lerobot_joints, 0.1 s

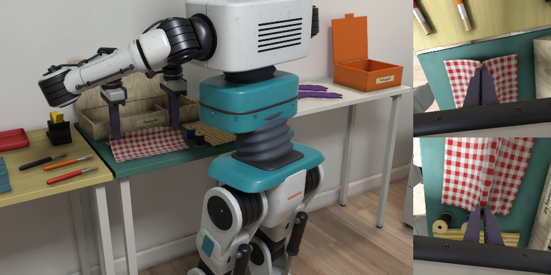R joints 83 9 -99 99 -100 81 16, 375 25 58, 2 0 -100, 97 -25 2, 8. L joints 59 50 -68 110 70 -93 -49, 426 226 57, 2 -1 -100, 97 -25 2, 3. Torso joints 383. Base. Camera -813 889 580, 71 -60 -36, -65 -76 -2
{"right_j1.pos": 82.5, "right_j2.pos": 9.4, "right_j3.pos": -98.8, "right_j4.pos": 99.2, "right_j5.pos": -100.0, "right_j6.pos": 81.1, "right_j7.pos": 15.7, "right_grip.pos": 6, "left_j1.pos": 58.6, "left_j2.pos": 49.7, "left_j3.pos": -68.1, "left_j4.pos": 110.1, "left_j5.pos": 69.8, "left_j6.pos": -92.8, "left_j7.pos": -48.6, "left_grip.pos": 2, "t1.pos": 383.2, "forward.pos": 0.0, "left.pos": 0.0, "turn_left.pos": 0.0}

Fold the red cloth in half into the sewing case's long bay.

{"right_j1.pos": 88.1, "right_j2.pos": 9.9, "right_j3.pos": -94.2, "right_j4.pos": 100.8, "right_j5.pos": -94.5, "right_j6.pos": 86.4, "right_j7.pos": 15.7, "right_grip.pos": 6, "left_j1.pos": 64.2, "left_j2.pos": 49.8, "left_j3.pos": -64.3, "left_j4.pos": 111.9, "left_j5.pos": 75.3, "left_j6.pos": -99.2, "left_j7.pos": -47.6, "left_grip.pos": 4, "t1.pos": 383.4, "forward.pos": -0.1, "left.pos": 0.0, "turn_left.pos": 0.0}
